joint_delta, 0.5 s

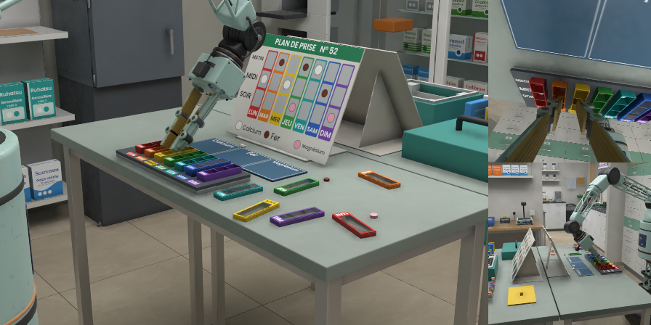R joints -23 67 73 16 79 15, 683 377 52, -66 1 -75, 0 -100 -1, 33. Torso joints 262. Base. Camera -242 -1112 546, 58 76 -30, 79 -61 -1

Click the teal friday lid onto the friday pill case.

R504498486503538499501 B500500500
